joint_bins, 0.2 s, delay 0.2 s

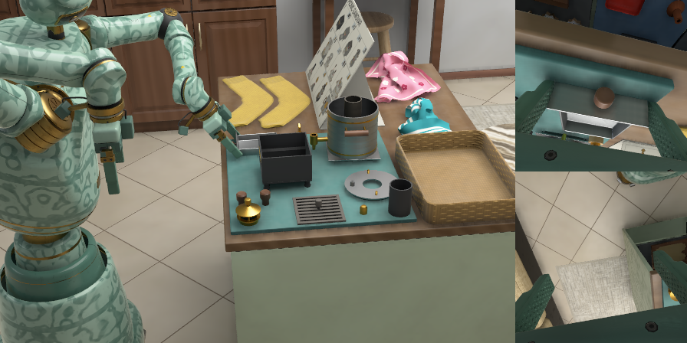R joints 47 147 -24 137 163 -86 35, 268 -392 285, 0 0 -100, 0 100 0, 110. L joints 97 42 -110 124 60 -86 120, 522 159 29, 57 -1 -82, 2 100 0, 99. Torso joints 214. Base. Camera 470 -1680 1024, 5 86 -51, 100 -8 -4

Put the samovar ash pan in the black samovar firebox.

129 128 128 128 128 128 128 255 132 129 129 137 134 119 134 207 128 128 128 128
